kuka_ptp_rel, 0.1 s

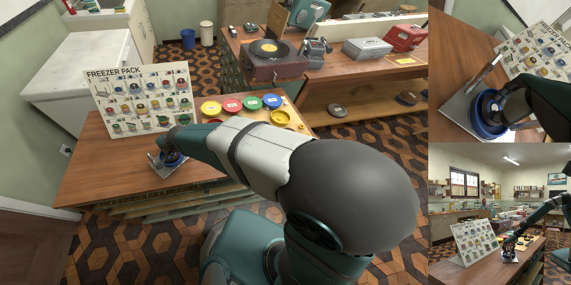R joints -75 17 113 12 0, 183 529 867, 0 0 -100, 26 97 0, 24, tips 15 27 125, 21 66 125, 4 67 126. Torso joints 481. Base. Head 30 56. Camera 2 208 1421, 49 28 -83, 49 -87 0

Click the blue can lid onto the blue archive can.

PTP_REL {A1 0.00, A2 -1.10, A3 -0.56, A4 1.63, A5 0.00}
